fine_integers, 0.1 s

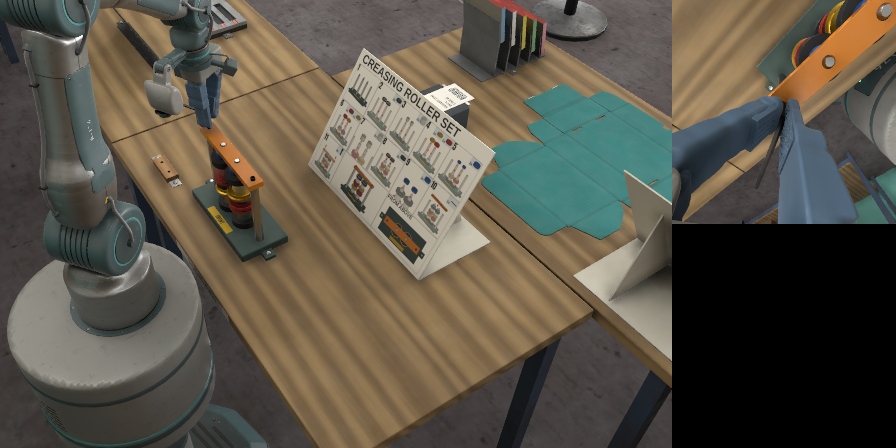R 376 161 208, 0 -3 -100, -95 -31 1, 4. Base. Camera -264 -873 1111, 49 50 -71, 71 -70 0
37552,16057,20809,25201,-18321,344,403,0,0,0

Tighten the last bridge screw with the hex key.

37657,16150,20591,19878,-23917,232,0,-5,-8,-1
